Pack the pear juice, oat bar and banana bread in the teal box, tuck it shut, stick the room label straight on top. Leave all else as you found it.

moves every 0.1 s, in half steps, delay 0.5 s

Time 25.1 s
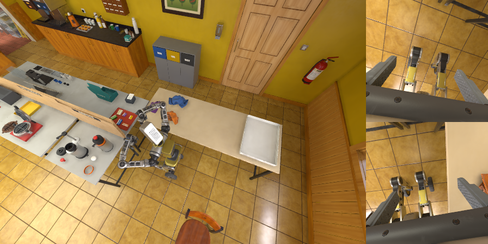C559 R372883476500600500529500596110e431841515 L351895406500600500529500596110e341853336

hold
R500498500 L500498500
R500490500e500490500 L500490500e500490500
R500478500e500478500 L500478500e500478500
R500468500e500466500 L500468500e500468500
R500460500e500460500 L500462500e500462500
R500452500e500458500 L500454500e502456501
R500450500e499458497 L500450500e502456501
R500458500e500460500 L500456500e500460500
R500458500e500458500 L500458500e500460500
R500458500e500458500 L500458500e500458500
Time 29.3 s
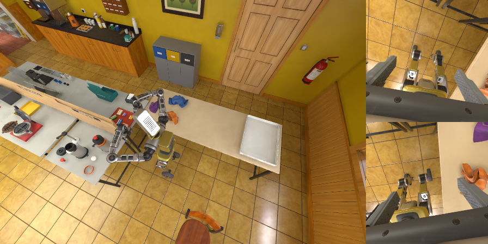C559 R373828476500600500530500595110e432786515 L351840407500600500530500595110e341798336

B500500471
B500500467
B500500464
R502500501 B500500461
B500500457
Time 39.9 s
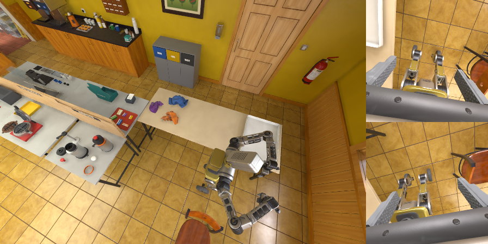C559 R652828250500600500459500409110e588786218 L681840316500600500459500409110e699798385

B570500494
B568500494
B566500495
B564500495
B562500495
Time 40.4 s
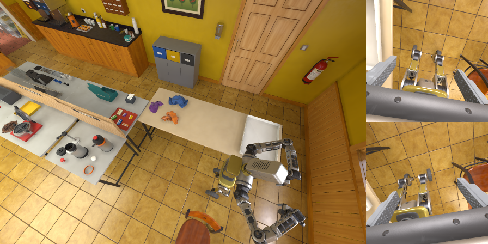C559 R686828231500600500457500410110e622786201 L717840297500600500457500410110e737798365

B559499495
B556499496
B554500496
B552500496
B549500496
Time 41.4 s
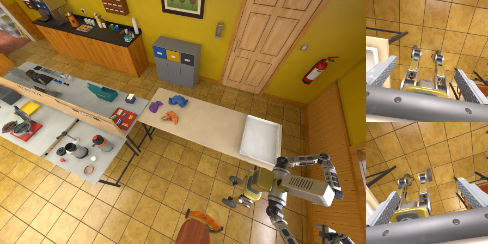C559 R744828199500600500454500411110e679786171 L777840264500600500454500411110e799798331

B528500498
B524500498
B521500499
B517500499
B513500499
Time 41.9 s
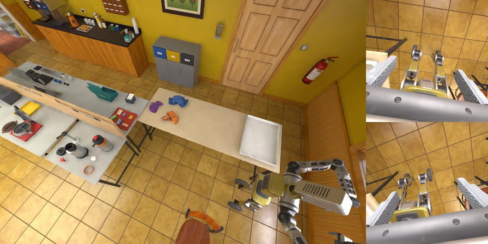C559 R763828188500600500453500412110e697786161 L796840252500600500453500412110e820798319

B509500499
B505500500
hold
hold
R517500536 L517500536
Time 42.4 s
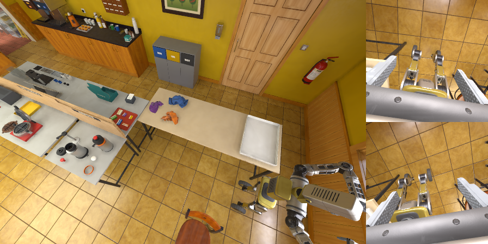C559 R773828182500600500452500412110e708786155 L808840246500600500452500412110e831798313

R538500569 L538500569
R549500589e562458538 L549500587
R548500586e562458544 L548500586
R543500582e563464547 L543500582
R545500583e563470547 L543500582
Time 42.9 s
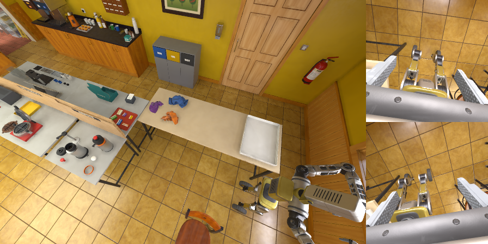C559 R775828181500600500452500412110e710786154 L810840244500600500452500412110e833798311

R547500583e563474551 L545500583
R543500577e556480551 L543500577
R523500547 L525500548
R507500514 L509500515
hold
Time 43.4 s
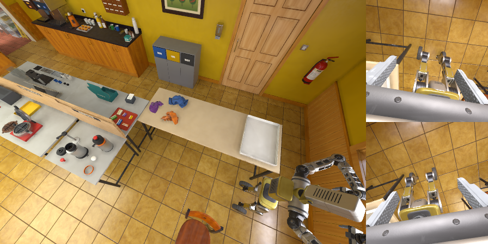C559 R787828202500600500452500412110e726776164 L821840265500600500452500412110e833805334

hold
L500500500
hold
R500500500 B501500501
B504500506
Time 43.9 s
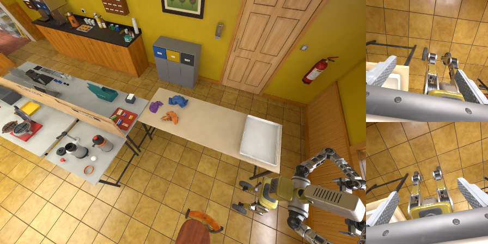C559 R795828217500600500452500412110e737772174 L829840281500600500452500412110e828810349

B509500512
B513500519
B517500525
B521501531
B526501537
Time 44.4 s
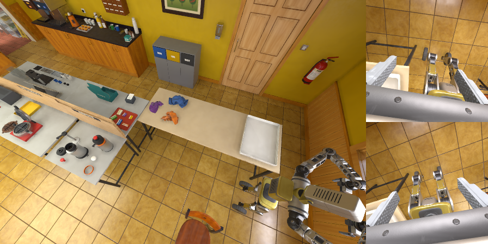C559 R795828217500600500452500412110e737772174 L829840281500600500452500412110e828810348

L501502503 B530501543
B533501549
R502500501 B536502554
B540502558
L502500501 B543503563
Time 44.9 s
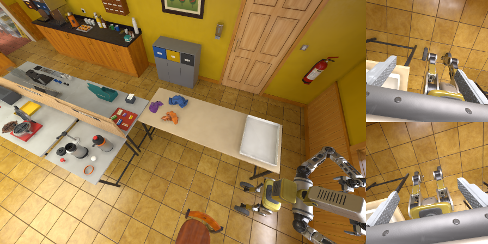C559 R806828219500600500459500409110e752772171 L835840285500600500459500409110e829810352

B545503567
B548503571
L499500502 B550503574
B553504577
B554504579
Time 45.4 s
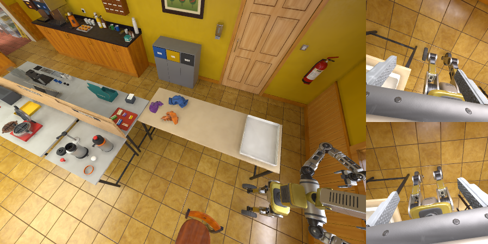C559 R831828227500600500477500403110e787772170 L847840298500600500477500403110e828810363

B555504581
R499500502 B556504583
B557505584
B558505584
B557505584
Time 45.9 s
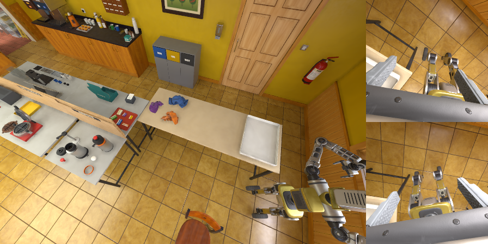C559 R864828247500600500505500400110e837772181 L860840319500600500505500400110e824810377

B557504584
B556504583
B555504582
B554504580
B552504577
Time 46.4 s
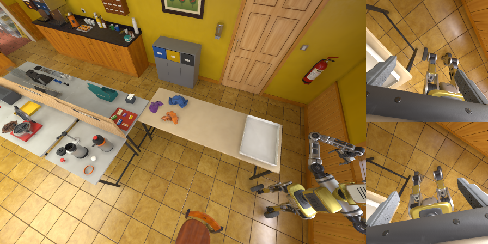C559 R893828281500600500535500406110e889772209 L867840348500600500536500407110e815810391

B550504574
B548503570
B546502567
B543502563
B539502558
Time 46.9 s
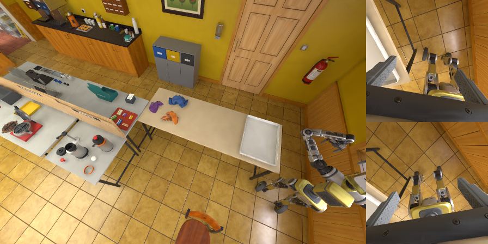C559 R911828321500600500563500422110e928772251 L865840377500600500563500422110e802810402

B536502553
B533502548
B529501543
B525501537
B521500531
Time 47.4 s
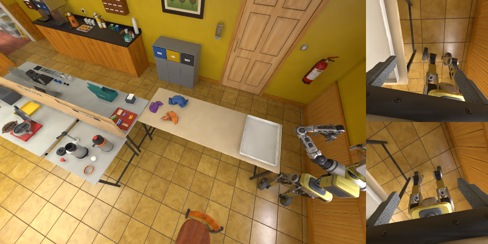C559 R915828358500600500581500441110e950772295 L856840400500600500581500441110e789810407

R501500498 B517500525
L503500499 B513500519
B508500512
R501498498 B504500505
B503500501
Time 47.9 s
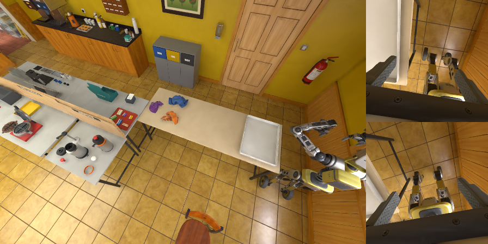C559 R912828383500600500590500457110e958772327 L847840413500600500590500457110e779810409

B508500500
B516500500
B524500500
B531500500
B538500500
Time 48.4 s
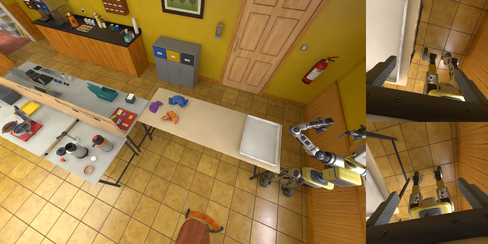C559 R911828391500600500593500462110e960772339 L843840418500600500593500462110e776810409

B544500500
B549500500
B554500500
B559500500
B563500501
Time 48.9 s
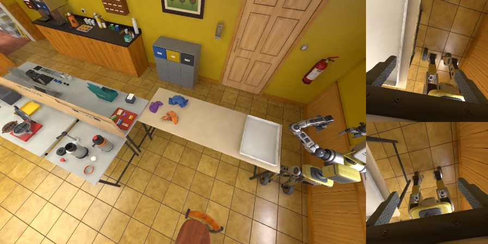C559 R914827400500600500593500462110e964772347 L847840427500600500593500462110e780810418

L501500503 B567500501
B569500500
B570500500
B571500500
B571500500
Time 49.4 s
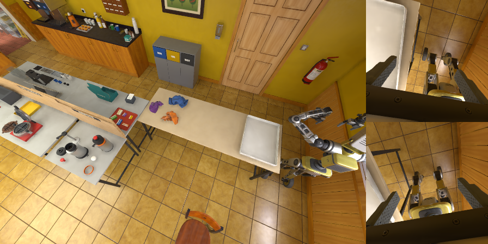C559 R925827426500600500593500462110e974772373 L857840452500600500593500462110e790810444

B570500500
B569500500
B566500500
B563500500
B559500500
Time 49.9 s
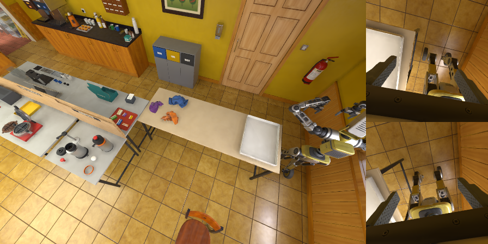C559 R939828461500600500593500462110e988772408 L872840488500600500593500462110e804810479

B555500500
B550500500
B544500500
R499500497 B537500500
B530500500
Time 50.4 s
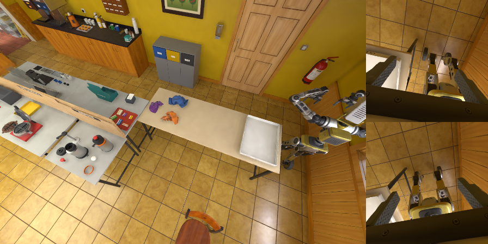C559 R953828495500600500593500462110e999772443 L886840522500600500593500462110e818810513

B524500500
B517500500
B509500500
hold
hold
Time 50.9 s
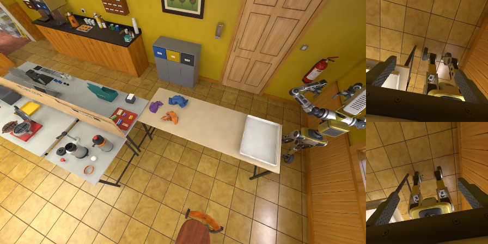C559 R963828520500600500593500462110e999772467 L896840546500600500593500462110e828810538

hold
hold
hold
hold
hold
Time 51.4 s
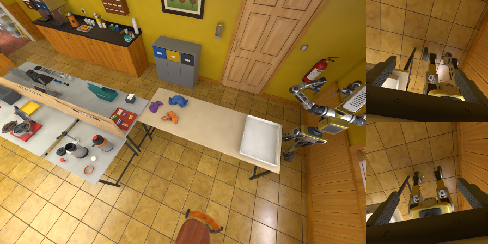C559 R966828527500600500593500462110e999772474 L898840554500600500593500462110e831810545

B502500503
B506500509
B512500516
B517500523
B521501529
R499500502 B526501535
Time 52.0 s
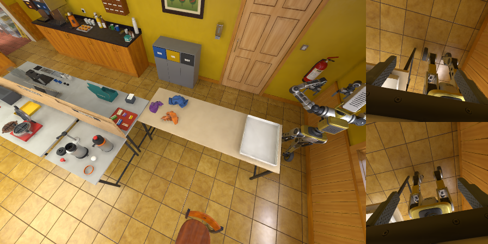C559 R966828526500600500593500462110e999772474 L898840553500600500593500462110e831810545

B531501542
L499500502 B535501548
B539502553
L498500499 B542503558
B546503563
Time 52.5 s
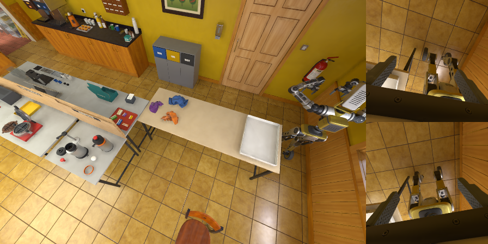C559 R963828536500600500595500469110e999772487 L894840558500600500595500469110e828810545

B549503567
B552503571
B554504575
B556504578
R496500500 B558504580
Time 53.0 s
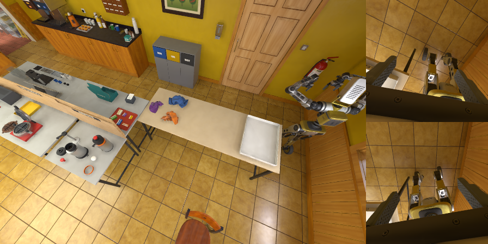C559 R953828561500600500599500487110e999772523 L881840570500600500599500487110e818810545

L498502499 B559504582
B560505583
L498500499 B561505584
B561505584
B561505584
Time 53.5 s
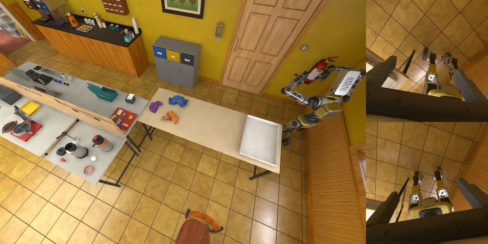C559 R929828594500600500599500515110e998772574 L858840582500600500599500515110e804810541

B560505583
B559504581
B557504579
B555504576
B553504573
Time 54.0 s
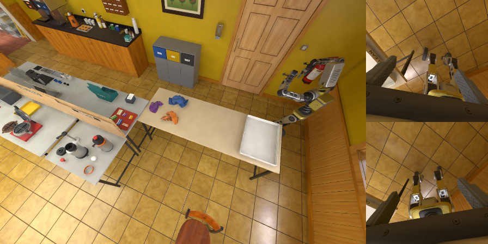C559 R892828622500600500589500545110e964772624 L828840588500600500589500545110e790810532

R501500498 B551503570
B548503566
B544502561
B540502556
B537502551
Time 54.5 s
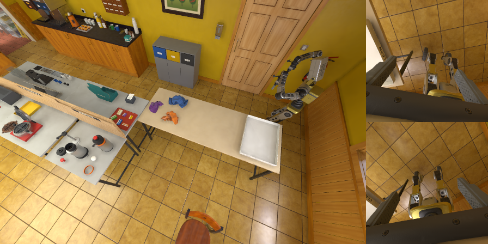C559 R850828636500600500572500570110e918772661 L799840585500600500571500570110e780810520

L500500500 B533501545
B528501539
R502500501 B524501533
B519500526
R502500501 L502500501 B514500519
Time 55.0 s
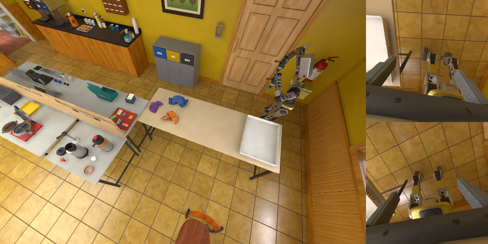C559 R814828638500600500552500585110e874772678 L777840576500600500552500585110e775810508

B509500513
L502498501 B505500507
L500500500 B503500502
B505500499
B509500499
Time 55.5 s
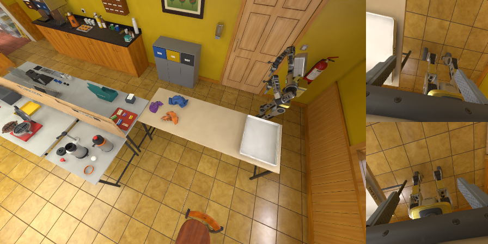C559 R794828635500600500540500592110e848772684 L766840569500600500540500592110e773810501

B514500500
B519500501
B524500501
B528500501
B532500501
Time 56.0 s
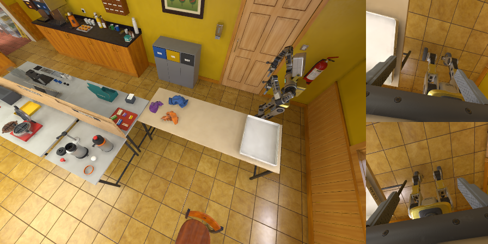C559 R790828635500600500538500593110e842772685 L763840568500600500538500593110e772810501

B535500500
B539500500
B543500501
B547500501
B551500501
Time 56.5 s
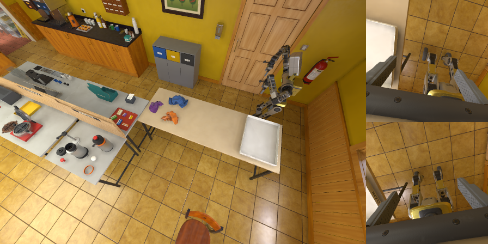C559 R780828639500600500537500593110e832772689 L753840572500600500537500593110e762810505

B554500501
B557500501
B559500501
B562500501
B565500501
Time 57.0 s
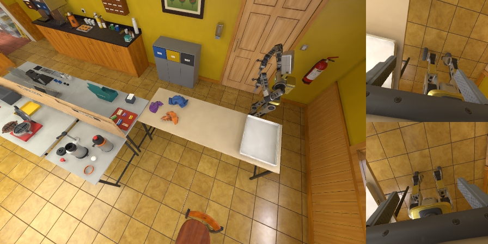C559 R759828647500600500537500593110e811772697 L733840580500600500537500593110e741810513

B567500502
B569500502
B570500501
B572500501
B573501501
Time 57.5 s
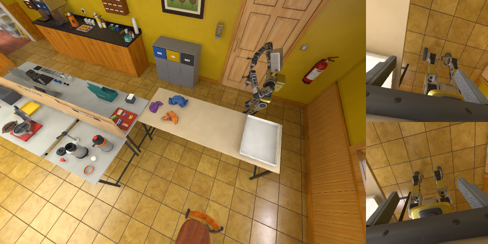C559 R730828659500600500537500593110e782772709 L703840591500600500537500593110e712810524

B574501502
B574500502
B575500501
B575500501
B575500501
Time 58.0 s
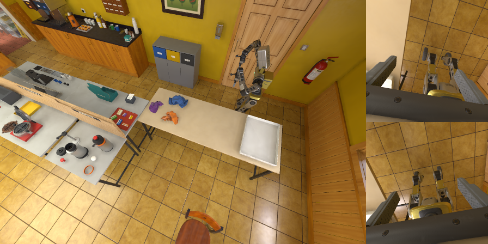C559 R694828672500600500536500593110e746772723 L668840605500600500536500593110e678810538

B574500502
B573500501
B572500501
B571500501
B569500502
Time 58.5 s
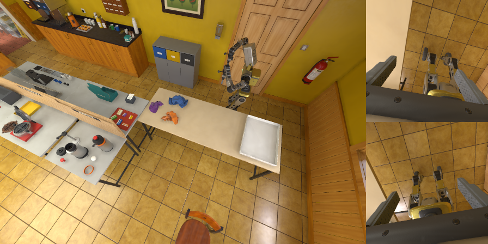C559 R655828687500600500536500593110e707772737 L630840619500600500536500593110e640810552

B568500502
B566500501
B563500501
B560500501
B558500501
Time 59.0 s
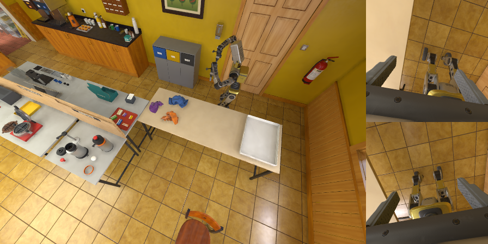C559 R618828701500600500535500594110e669772751 L593840633500600500535500594110e603810566

B555500501
B551500501
B548500501
B545500501
B541500501
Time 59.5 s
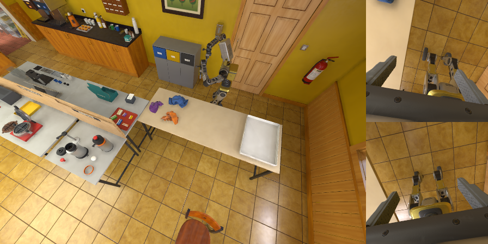C559 R584828713500600500535500594110e635772764 L559840645500600500535500594110e570810578

B537500501
B533500500
B529500500
B524500500
B520500501
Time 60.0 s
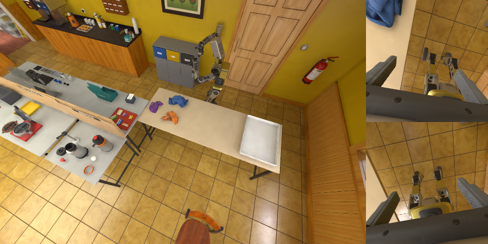C559 R558828722500600500535500594110e609772773 L534840654500600500534500594110e544810587

B516500501
B511500500
B507500500
hold
hold
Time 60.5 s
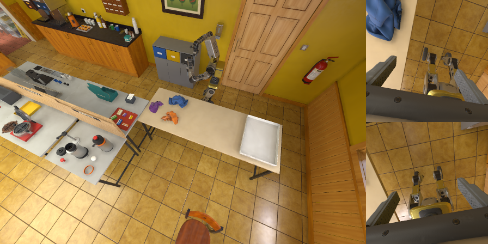C559 R542828728500600500534500594110e592772779 L517840660500600500534500594110e528810593

hold
B502500500
B508500499
B515500497
B522500496
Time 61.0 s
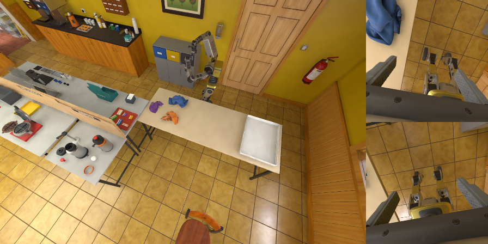C559 R536828730500600500534500594110e587772781 L512840662500600500534500594110e523810595

B529500495
B536500493
B542500492
B548499492
B553499491
